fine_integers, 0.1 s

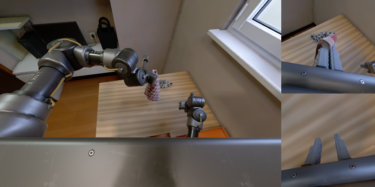R 416 -342 133, 20 -5 -98, -16 -99 1, 29. L 526 -75 421, 67 -47 -57, -59 -81 -2, 2. Base. Head 0 58. Camera 119 -1 845, 53 0 -85, 0 -100 0
41631,-34183,13284,30855,-2464,3246,2878,52569,-7461,42068,24408,-8031,12833,213,0,0,0,1,10136

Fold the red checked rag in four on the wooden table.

41643,-34113,13317,30848,-2464,3249,2878,52396,-8138,42339,24098,-8100,12802,403,-2,0,-2,-4,10135
